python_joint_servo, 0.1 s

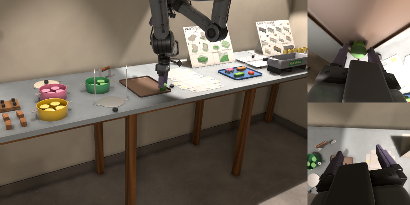R joints -4 1 -1 125 4 -86 -3, 491 -246 1138, 56 0 -83, 0 -100 0, 94. L joints -6 -7 -54 76 36 -75 45, 244 -68 841, 0 0 -100, 44 -90 0, 58. Torso joints 651. Base. Camera -898 1161 1469, 64 -65 -41, -70 -71 4
right.servo_j([-0.072, 0.010, -0.022, 2.177, 0.075, -1.506, -0.052])
right.gripper.move(0.094)
left.servo_j([-0.102, -0.118, -0.939, 1.319, 0.624, -1.310, 0.780])
left.gripper.move(0.058)
torso.move(0.651)
base.move(0.000, 0.000, 0.000)

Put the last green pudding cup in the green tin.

left.gripper.move(0.040)
